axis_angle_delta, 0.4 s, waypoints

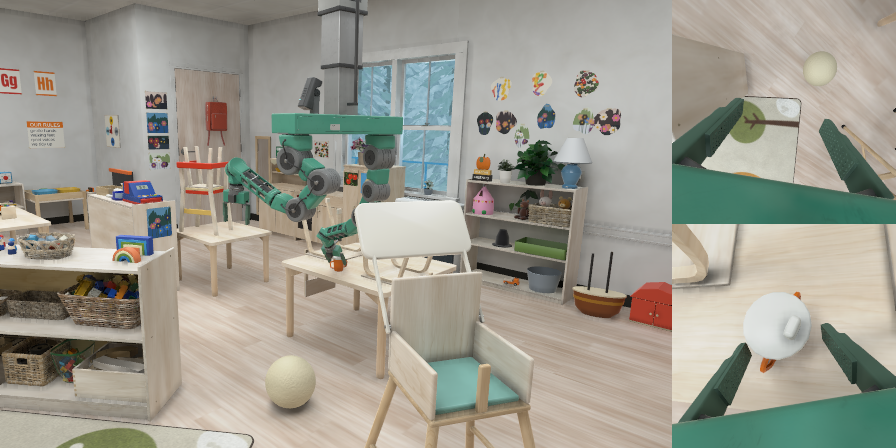R 502 -385 573, 24 -56 -80, -92 -39 0, 95. L 310 357 937, 7 -2 -100, -84 -53 -5, 104. Base. Camera -1696 1327 1370, 78 -60 -20, -61 -79 2

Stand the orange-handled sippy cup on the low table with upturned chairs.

right position: -2.0 4.7 7.3; rotation: -0.40 0.90 -0.14 0.1; gripper: 10.4
left position: 0.0 0.0 0.0
base: 0.0 0.0 0.0
